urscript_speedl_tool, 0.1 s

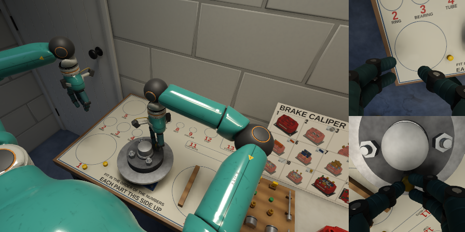R -36 559 463, 1 100 0, -34 0 94, 3, tips 0 -11 146, 12 10 147, -12 10 147. L -341 499 592, 0 100 0, 76 0 -65, 28, tips 0 23 146, 12 -22 147, -12 -22 147. Base. Camera 710, 3 67 74, 100 -5 0

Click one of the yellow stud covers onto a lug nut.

speedl(in_tool([0.003, -0.002, 0.020, 0.00, 0.00, 0.00]), a=5) # right
rq_move(235) # right
set_thumb([0.000, 0.000, 0.000]) # right
set_index([0.000, 0.000, 0.000]) # right
set_middle([0.000, 0.000, 0.000]) # right
speedl(in_tool([0.000, 0.000, 0.000, 0.00, 0.00, 0.00]), a=5) # left
rq_move(199) # left
set_thumb([0.000, 0.000, 0.000]) # left
set_index([0.000, 0.000, 0.000]) # left
set_middle([0.000, 0.000, 0.000]) # left
set_base([0.000, 0.000, 0.00])
